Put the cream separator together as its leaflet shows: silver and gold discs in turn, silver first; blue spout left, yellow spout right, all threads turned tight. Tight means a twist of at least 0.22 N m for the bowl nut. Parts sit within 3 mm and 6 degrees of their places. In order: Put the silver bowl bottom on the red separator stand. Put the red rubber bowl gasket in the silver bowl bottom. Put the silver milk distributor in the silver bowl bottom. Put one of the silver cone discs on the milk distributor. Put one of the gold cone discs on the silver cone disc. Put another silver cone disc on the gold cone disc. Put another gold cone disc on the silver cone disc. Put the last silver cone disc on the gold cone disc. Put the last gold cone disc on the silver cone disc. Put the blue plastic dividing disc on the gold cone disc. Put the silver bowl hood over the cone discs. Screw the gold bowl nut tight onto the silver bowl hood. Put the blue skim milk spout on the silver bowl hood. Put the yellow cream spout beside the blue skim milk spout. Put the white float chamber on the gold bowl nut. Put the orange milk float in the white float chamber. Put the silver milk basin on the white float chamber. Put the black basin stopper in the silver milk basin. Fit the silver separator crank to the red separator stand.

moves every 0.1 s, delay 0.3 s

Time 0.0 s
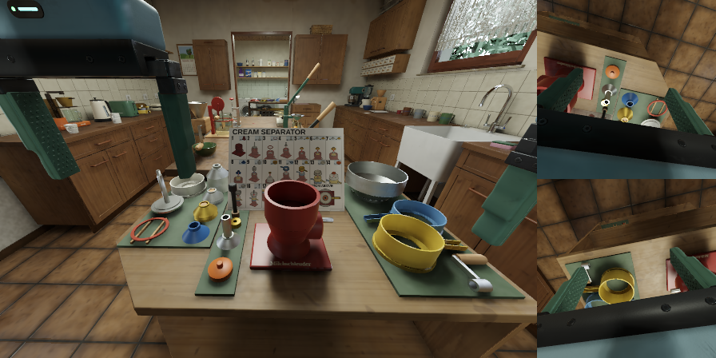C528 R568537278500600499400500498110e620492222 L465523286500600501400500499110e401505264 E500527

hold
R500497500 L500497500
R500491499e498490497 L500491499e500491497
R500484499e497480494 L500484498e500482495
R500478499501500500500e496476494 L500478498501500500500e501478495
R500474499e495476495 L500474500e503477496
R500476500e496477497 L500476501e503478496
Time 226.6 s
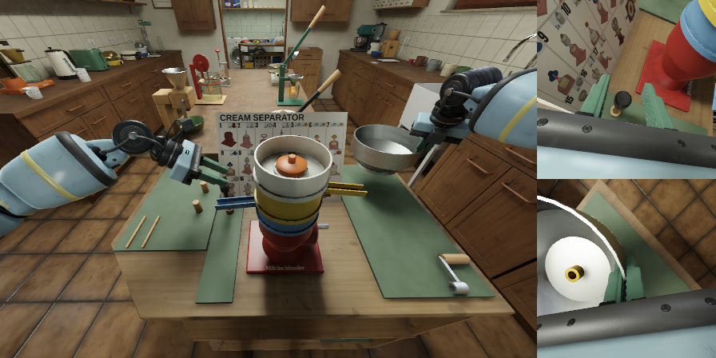C542 R619579365515596522586498449003e613532276 L471584339578561515519500402044e381561271 E500542

R484451490500496500500
R478456485500496499500e499476492
R472461481500497499500e502477488
R466467477500497500500
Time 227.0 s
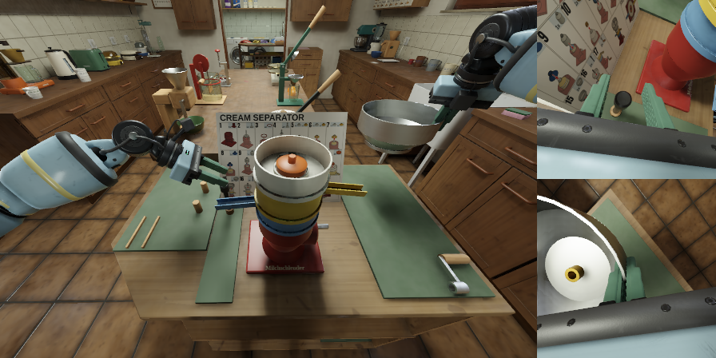C542 R616556363514597522589497454003e609522276 L471584339578561515519500402044e381561271 E500542

R463473475500496501500
R461477474500496501500
R459480473499496500500
R458481473499496500500
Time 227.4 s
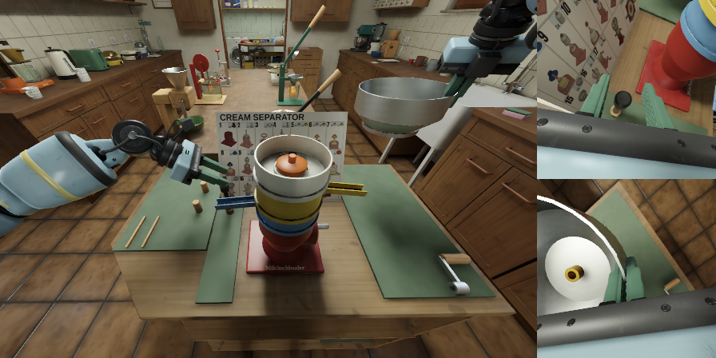C542 R603540354515596523591495460003e611513270 L471584339578561515519500402044e381561271 E500542

R458481473500496500500
R459480473500496500500
R458480472500496500500
R457481473500496501500
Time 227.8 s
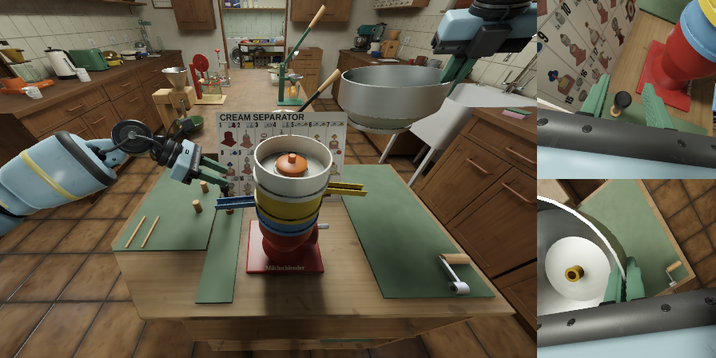C542 R586531342515596523594493466003e611508267 L471584339578561515519500402044e381561271 E500542

R458481473500496501500e487483498
R459481473499496500500e484482498
R459480473499496500500e481482499
R458482473500496500500
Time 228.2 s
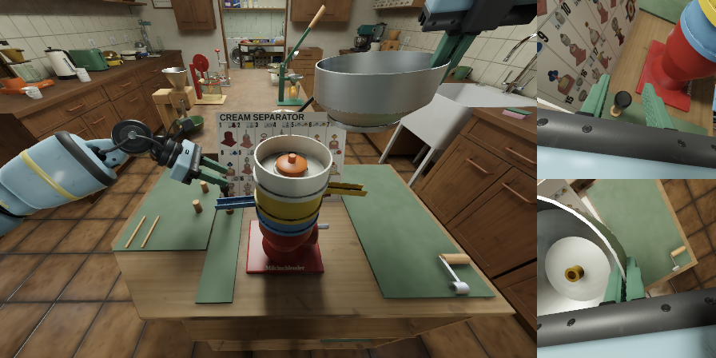C542 R567522330515596524596493471003e607502266 L471584339578561515519500402044e381560271 E500542

R458484472500496500500
R459491472500496500500
R461503474500496500500
R469513480500496500500
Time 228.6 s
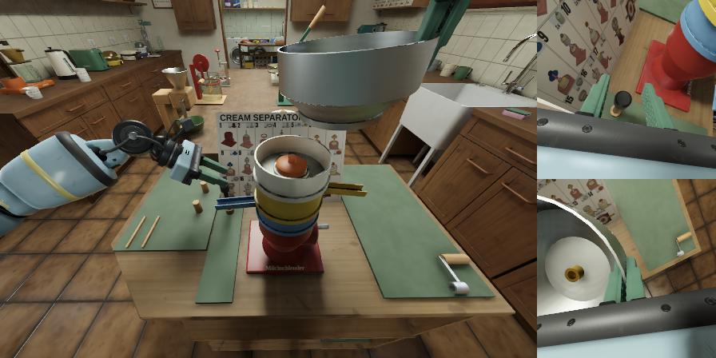C542 R549514317515596524597491477003e598495266 L471584339578561515519500402044e381561271 E500542

R483518489
R494517496500499501500
R499512499
R499506500
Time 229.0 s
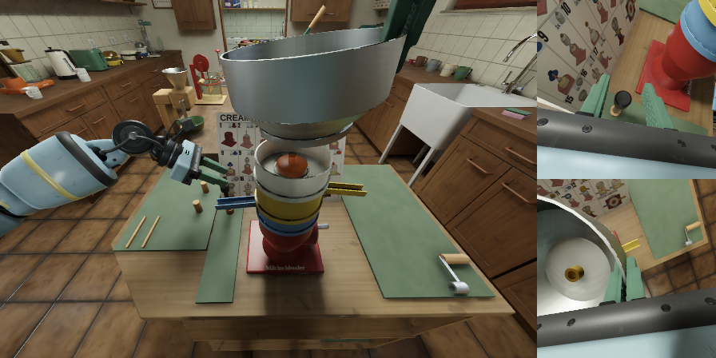C542 R535517307515596525598489483003e593493267 L471584339578561515519500402044e382561271 E500542

R499502500
hold
R500499500500500501500
hold
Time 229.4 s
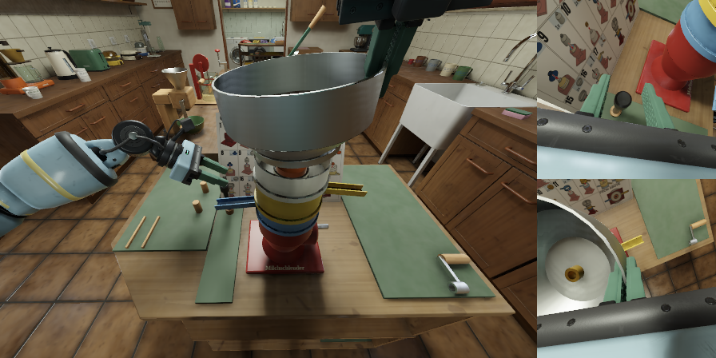C542 R534522307514596525598490484003e594494268 L471584339578561515519500402044e381561271 E500542

R500501500500500502500
R499506500500500503500
R498509500e504502499
R499508500500501502500
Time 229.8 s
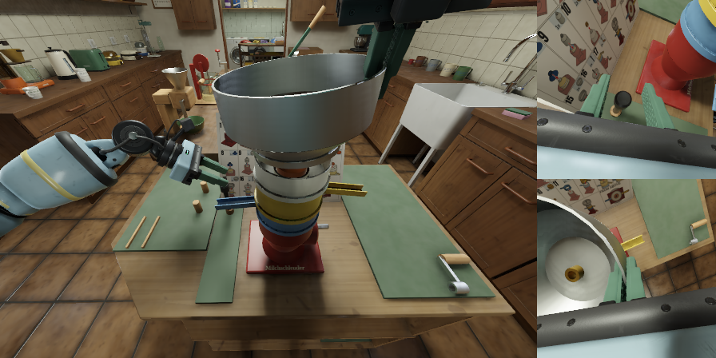C542 R534522307514596525598490484003e594495268 L471584339578561515519500402044e381561271 E500542

R499507499
R499506500
R501504500
R503502499
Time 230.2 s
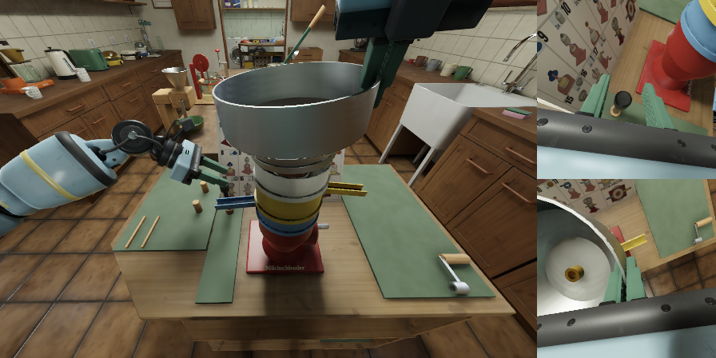C542 R533525307512596524598492483003e596496268 L471584339578561515519500402044e381561271 E500542

R503501499500500502500
R502502500
R502503500500500503500
R502503499501500503500
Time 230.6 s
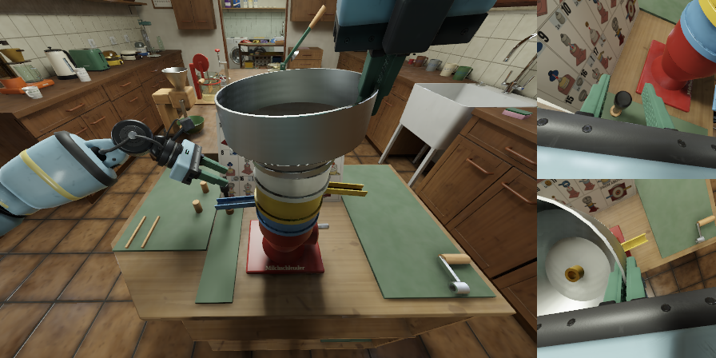C542 R534527306512596524598493483003e597496268 L471584339578561515519500402044e381561271 E500542

R501503499501500503500
R501503500500500503500
R501503500500500503500
R501503500501500503500
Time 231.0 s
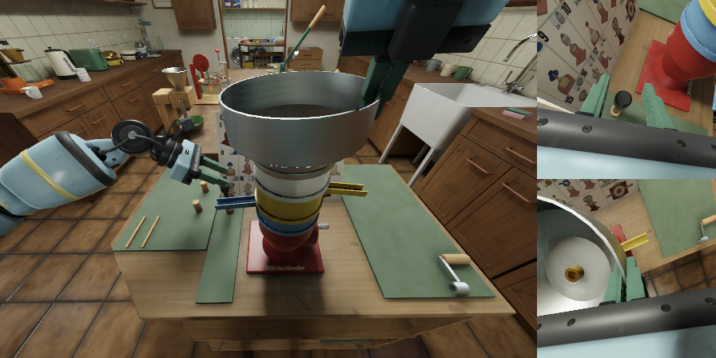C542 R535529306508596525598496483003e600498268 L471584339578561515519500402044e381561270 E500542

R501503500501500503500
R500503499500500503500
R500503499500500503500
R500503500
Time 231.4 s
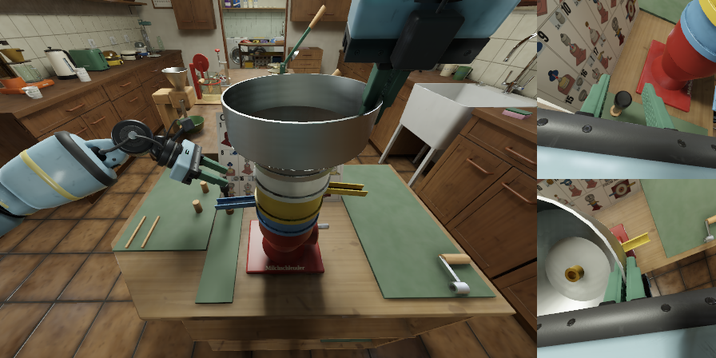C542 R535530306505597526598500483003e602500267 L471584339578561515519500402044e381561271 E500542

R500502500500500502500
hold
hold
hold
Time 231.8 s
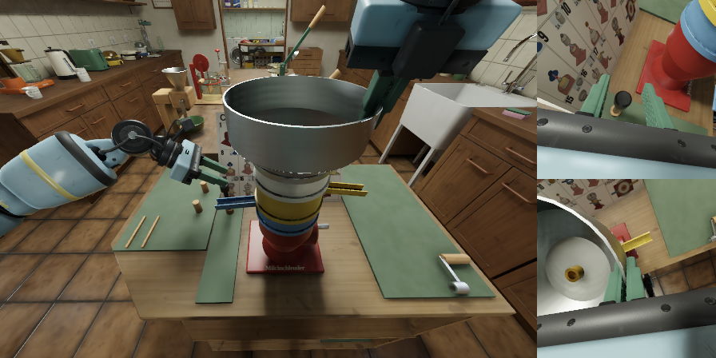C542 R535532306502597525598502483003e604501267 L471584339578561515519500402044e381561271 E500542

R500500500500500500521
hold
hold
hold
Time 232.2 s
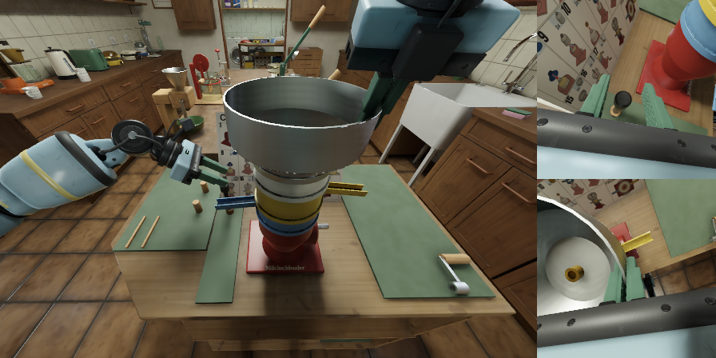C542 R535532306502597526598502483005e604501267 L471584339578561515519500402044e381561271 E500542

R500497500 L500505499
R500491500 L499513499
R499483500 L499518499500501501500
R499475500 L499520499
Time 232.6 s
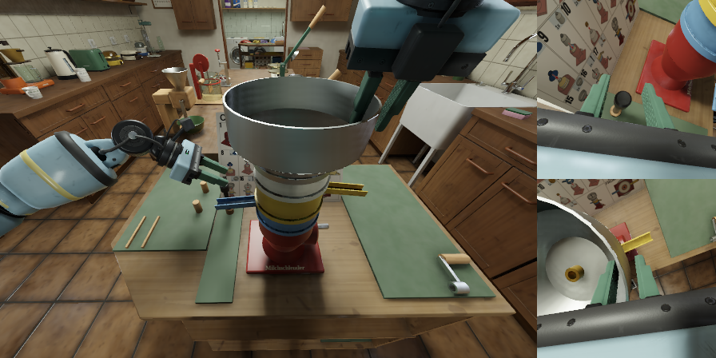C542 R535531306502597525598503483024e604501267 L471585339578561515519500402044e381561270 E500542

R501465499499502500500 L500518499500500500500
R503455498496507501500 L500513500e500502499
R509457497494510502500 L500507500
R519468497494511502500
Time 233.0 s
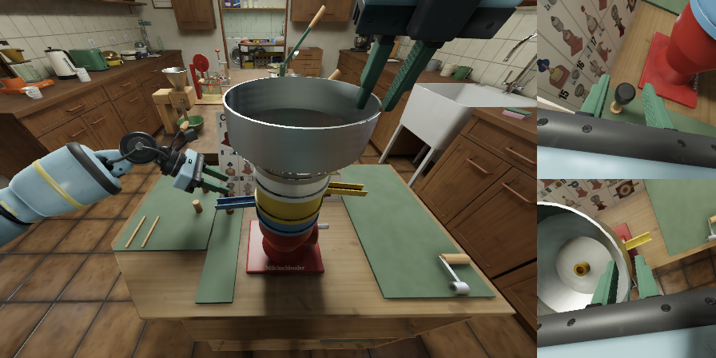C542 R535520306502597525598503481024e600497266 L471593338577562514518500402044e381564270 E500542

R529490496493512502500 L500501500500500500492
R536514495492513502500e526510492
R539531496492513503500
R537538495492513504500 L501500500500500500492
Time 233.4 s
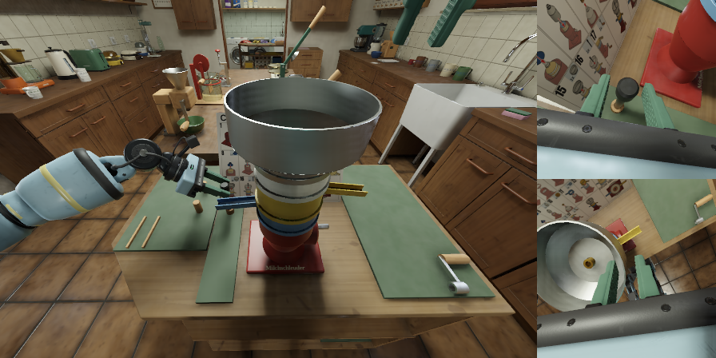C542 R543508305502599515594503465024e599493263 L471595339577562515518500402044e382565270 E500542

R535541495492514504500
R534540495492514504500 L500500500500500500492
R534540495493514505500
R534540496493514505500 L500500500500500500492
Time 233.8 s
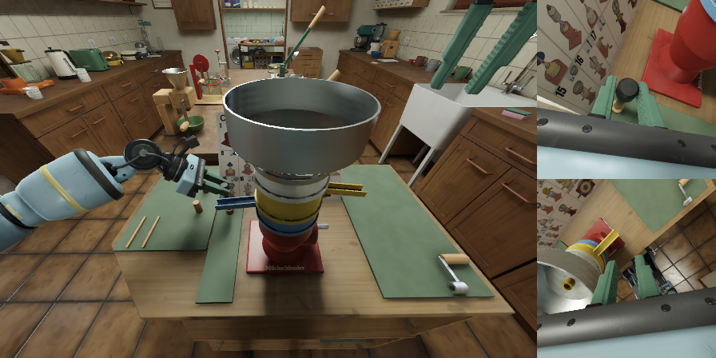C542 R559523303499600503584503446024e615503260 L471595339577562515518500402028e381565270 E500542

R534540496493514506500e528528481
R533540496493514506500e526526478 L500500500500500500492
R533540495494514506520
R533539496495514507500
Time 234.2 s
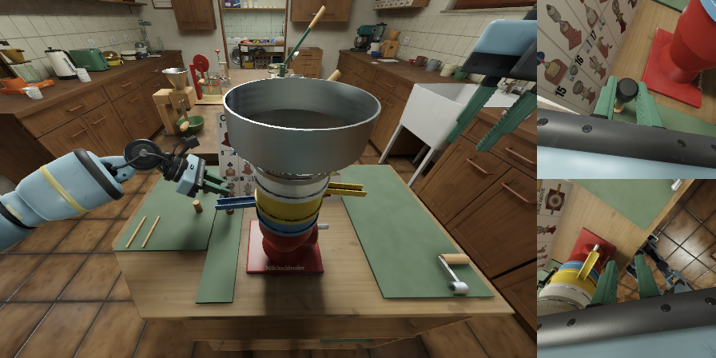C542 R574541301490599493570502429024e629516253 L471595339577562515518500402025e381565269 E500542

R533540497495514507500
R534540497495514507500
R533540497495514508500
R533539497496514508500
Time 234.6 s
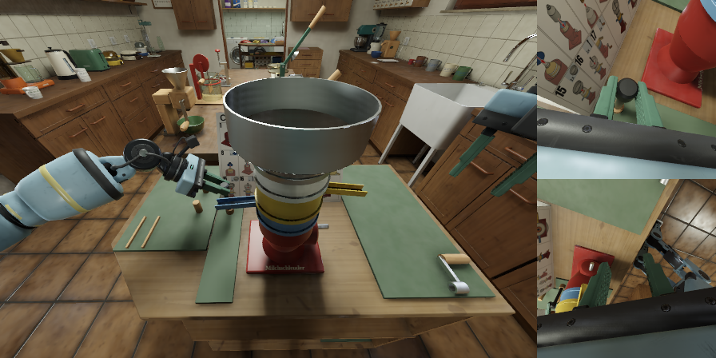C542 R589558299478597488553502415044e639529243 L471595339577562515518500402025e381565270 E500542

R533540497496514508500
R532540497497514508500
R530541498498514508500
R528543499498514508500
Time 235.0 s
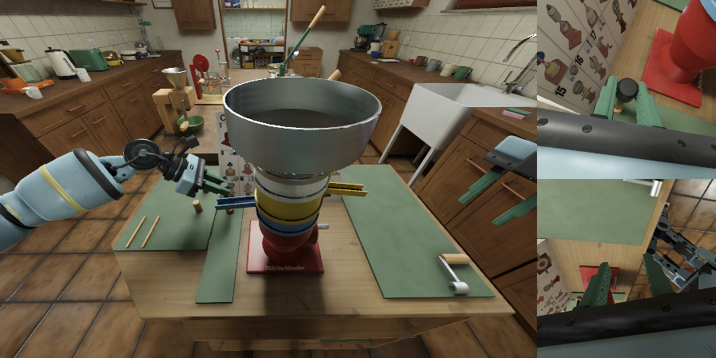C542 R604576298463592487533501406044e644540232 L471595339577562515518500402025e381565270 E500542

R523544499498514508500
R518545499499513508500
R512539500500511506500
R507528500500508504500
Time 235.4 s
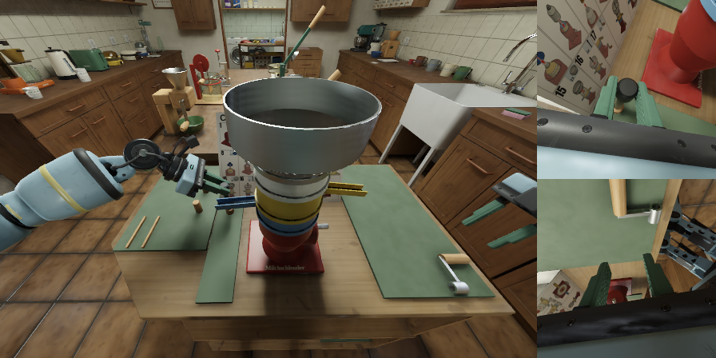C542 R616595297449586494512500401044e646546224 L471595339577562515518500402025e381565270 E500542

R503518501500504502500
R501512500
R500506500
R500502500
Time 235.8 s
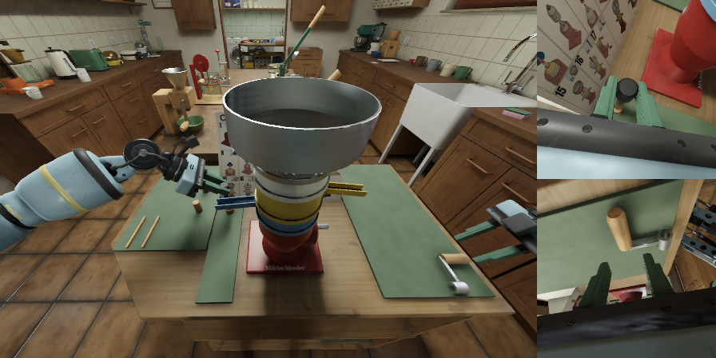C542 R619608297443582500500500400044e646548222 L471595339577562515518500402025e381565270 E500542

hold
hold
L500491500
L500480500
L500466500
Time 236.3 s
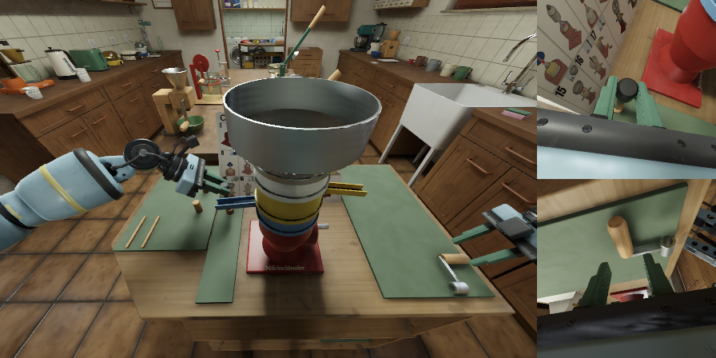C542 R619610297443582500500500400044e646548222 L471595339577562515518500402025e381565270 E500542

L500456500
L500450500
L500449500
L500448501
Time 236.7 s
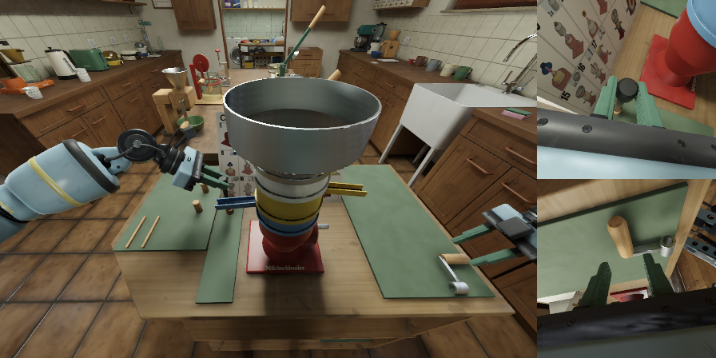C542 R619610297443582500500500400044e646548222 L471584338577562515518501402025e381559271 E500542

L500448501e506474507
L500448500e507472507
L500448500e508473506
L501448500
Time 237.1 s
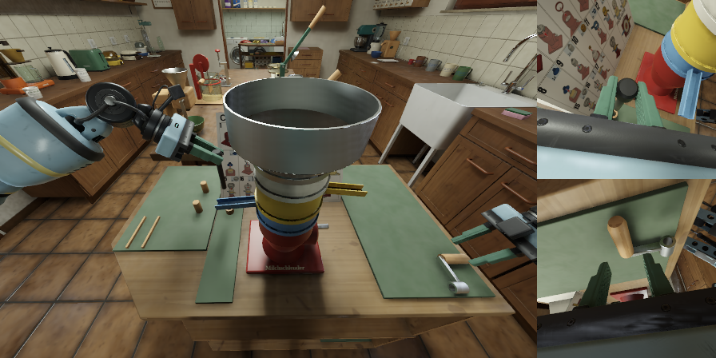C542 R619610297443582500500500400044e646548222 L471561339577562515518500402025e383549273 E500542

L501447501
L501449500
L501448499
L505448497
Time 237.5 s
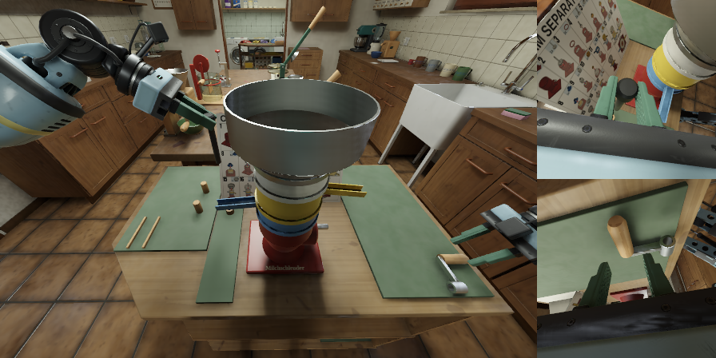C542 R619611297443582500500500400044e646548223 L471539339577562514518500402025e387538276 E500542

L510449495
L515452491
L520455487
L525459483
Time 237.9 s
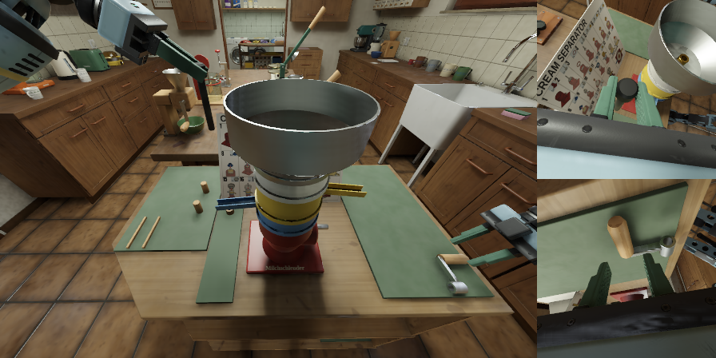C542 R619611297443582500500500400044e646548223 L472516338578562514518500402025e395526279 E500542

L530463480
L534467478e521473496
L536471476
L537474475
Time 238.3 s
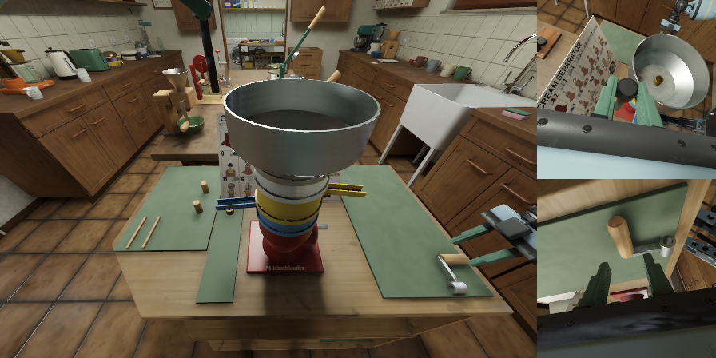C542 R619611297443582500500500400044e646548223 L482497331578562514518500402025e405514280 E500542

L538477475
L538488475500499500500
L537502475
L528523481
